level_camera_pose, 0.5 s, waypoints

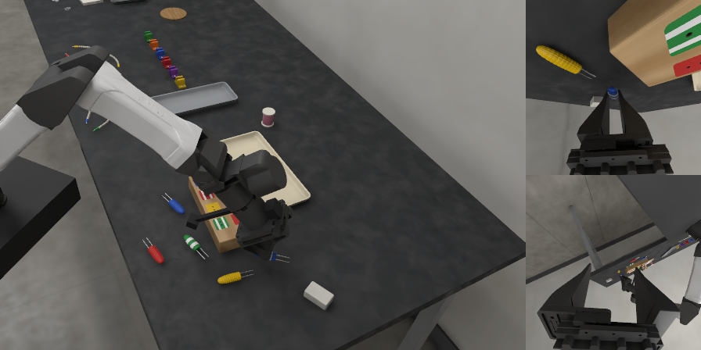R -458 651 201, 46 69 56, -28 -49 83, 75. L 64 744 560, 61 79 -9, 16 -1 99, 16. Camera 780, 5 69 72, 100 -8 0
R386663300546569556472451583075 L516686390561579491516499599016

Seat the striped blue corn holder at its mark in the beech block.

L491678400551582474550497587006
